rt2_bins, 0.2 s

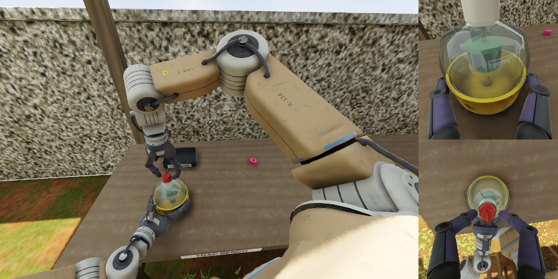R 434 -160 163, 0 1 -100, -77 -64 0, 39, tips 0 -28 146, 0 27 146. L 426 -152 37, 55 -78 -29, -82 -58 0, 126, tips 0 68 147, 0 -74 146. Base. Head -41 35. Camera 93 -59 542, 62 -54 -58, -66 -75 0

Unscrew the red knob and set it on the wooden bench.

0 127 128 127 128 126 40 176 128 128 128 128 128 128 128 128 128 128 128 128 31 128 128 128 128 128 128 128 128 128 128 128
